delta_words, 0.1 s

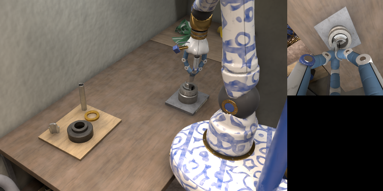R 198 660 1041, -2 100 -1, 8 1 100, 3, tips 0 -8 146, 10 6 147, -7 4 146. Base. Camera 817, 0 60 80, 100 -1 0

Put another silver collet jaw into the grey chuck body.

R right 7 down 4 away 3 tipaway 0 close 3t500504498i493494496m505501497 B500500500
